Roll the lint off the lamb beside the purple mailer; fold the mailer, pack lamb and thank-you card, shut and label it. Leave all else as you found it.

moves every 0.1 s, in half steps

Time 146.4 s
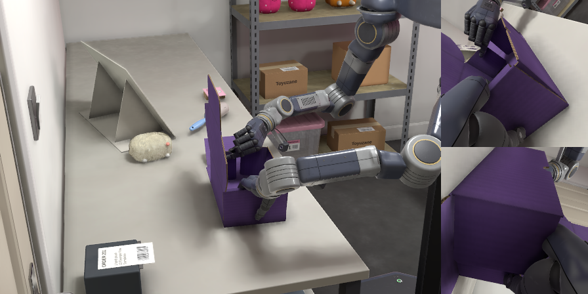C525 R502682624411536472523482404000t515539624i517550624m507545563r490543556l478542551e593679717 L519694567479596518513521403004t515461623i521442624m504442625r487441622l472434609e604648537

L501532503t501491498i500502500r500502499
L501532504t501492498l501500500e501506504
L500532506t501493498i500501499m500502499
L500532506t501494498
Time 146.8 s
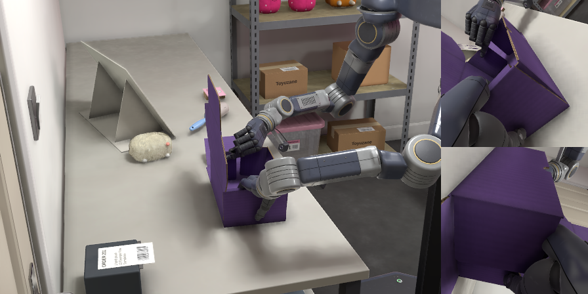C525 R502682624411536472523482404000t515539624i517550624m507545563r490543556l478542551e593678717 L519694567479596518514521403005t515463624i521442624m504442625r487441621l472433609e605648537

Li499500500r500501500l501500500
L501530503
L503526499t501494499m500501500
L503520499l500499500
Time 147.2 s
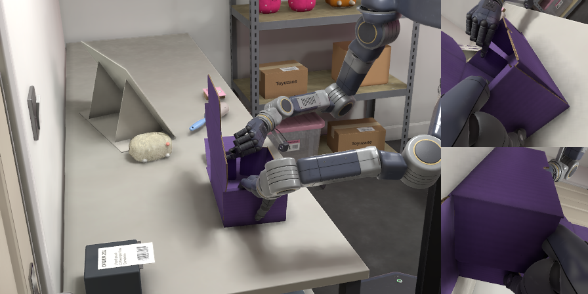C525 R502682624411536472523482404000t515539624i517550624m507545563r490543556l478542551e593679717 L519694567479596519514522403006t515463624i520442624m504442625r487441622l472432609e605648537

L501514496
L501506496i501500500
L501500498t501495499
L501500498r501502499
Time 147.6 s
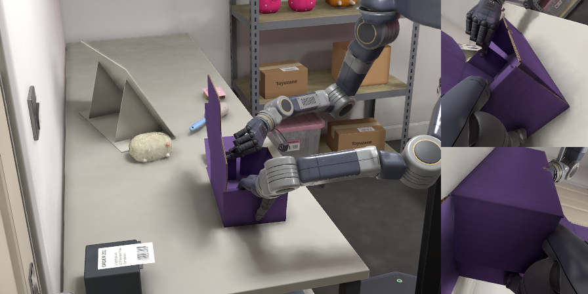C525 R502682624411536472523482404000t515539624i517550624m507545563r490543556l478542551e593679717 L519694567480596518514521403007t515463624i521441625m504441625r487440622l472430609e605648536

hold
Rt512531484i507471482
hold
L501504498t501494498i499502499m500503499r500502499
L501512496t501487495i499505498m500505498r500503499
L501520496t502483493i499507497m500506497l500501500
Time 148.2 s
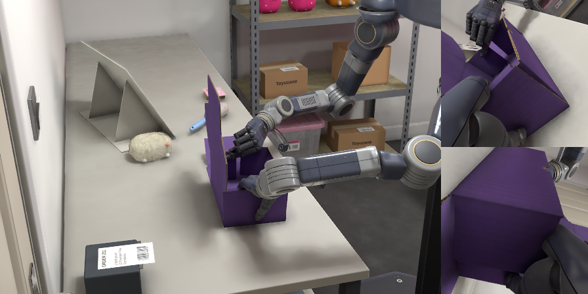C525 R502682624411536472523482404000t515539624i517550624m507545563r490543556l478542551e594679717 L519694567480596518514521403005t515462624i521442624m504442625r488440622l472430609e605648536

L502524494
L502530494l501502500
L501532496t502483494l500501500
L503534497m500505498
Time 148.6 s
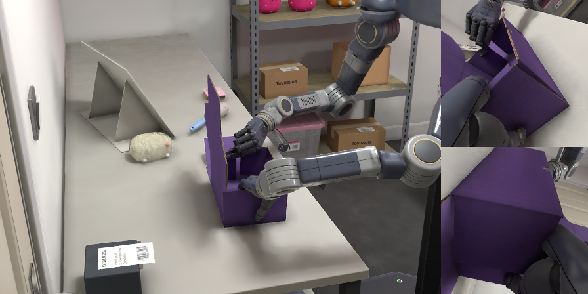C525 R502682624411536472523482404000t515539624i517550624m507545563r490543556l478542551e593678717 L519694567479596518514521403005t515462623i520442624m504442625r488440622l472430609e605648537

hold
L503536499
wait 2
Lt502486495i500504499m500504499
L502538501t501489496i500503499r500502499
L501540503t501491497i500502500m500503499
L501542504t501492498
L500544506t501493498i500501500r500501500
L501546509
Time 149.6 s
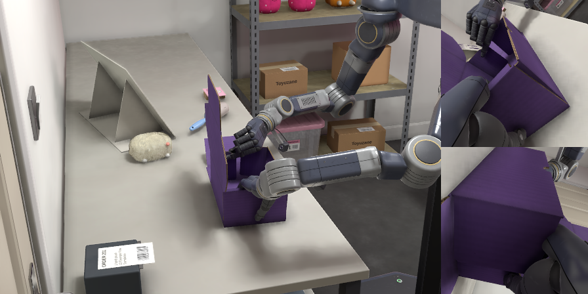C525 R502682624411536472523482404000t515539624i517550624m507545563r490543556l478542551e593678717 L519694567479596519515522404006t515463624i520443624m504442625r487441621l472430609e605648537

L501548509t501493498m501502500
L501548511t501493498
Li501500500
Lt501493498
Li500499500
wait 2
L502540507
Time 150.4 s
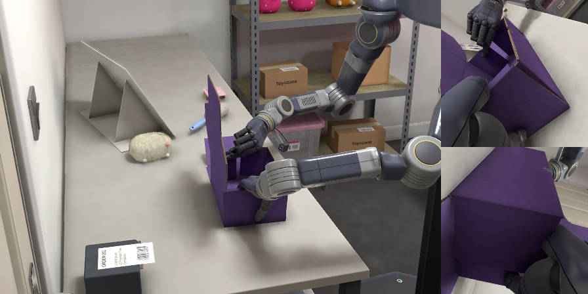C525 R502682624411536472523482404000t515539624i517550624m507545563r490543556l478542551e593678717 L519694567479596520515523404007t515464623i521442624m505443625r487441622l472430609e605648537

L501534503
L502524501t501493499
L502514501
L502506501
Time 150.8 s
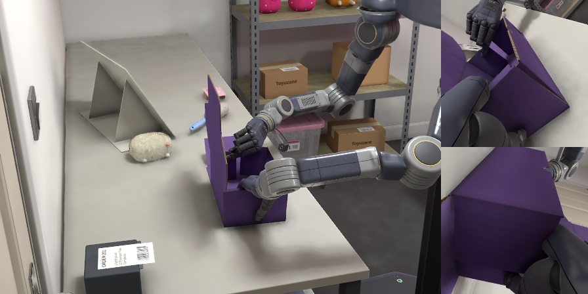C525 R502682624411536472523482404000t515539624i517550624m507545563r490543556l478542551e593679717 L519694567480596519515522404007t515464624i521442624m505442625r487441622l472430609e605648537

L501498498
L500496500t501494498r500502499
Li500501500
hold
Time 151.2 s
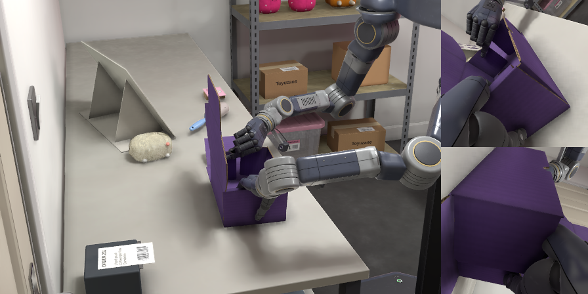C525 R502682624411536472523482404000t515539624i517550624m507545563r490543556l478542551e594679717 L519694567480596518515521403007t515463624i521441624m505442626r487440622l472430609e605648537

hold
L502502501
L503508499
L502512501e498498499
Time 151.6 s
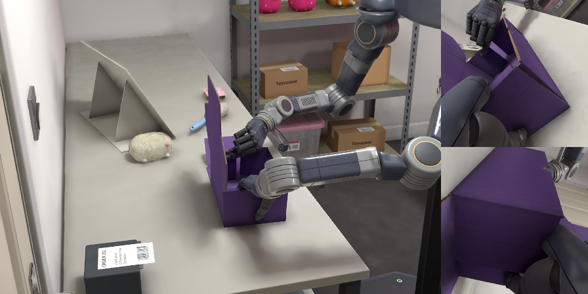C525 R502682624411536472523482404000t515539624i517550624m507545563r490543556l478542551e594679717 L519694567480596518515521403007t515463624i521442624m505442626r487441622l472430609e605648537

L502520501
L502526501r500501500
L501530503
L501534504
